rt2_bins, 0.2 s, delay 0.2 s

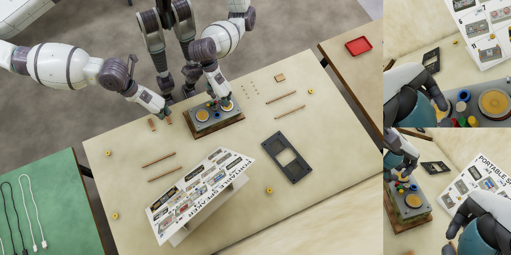R 439 -236 186, -1 0 -100, 82 57 -1, 2, tips 24 42 133, 27 74 135, 9 55 93. L 462 27 96, 5 -3 -100, -93 -38 -3, 4, tips 25 -41 134, 26 -76 136, 9 -55 93. Base. Camera 861 -262 1185, -29 12 -95, 41 91 -1

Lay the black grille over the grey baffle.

0 128 128 128 128 128 128 250 128 128 128 128 128 128 128 128 128 128 128 128 128 128 128 246 128 128 128 128 128 129 128 128 128 128 128 128
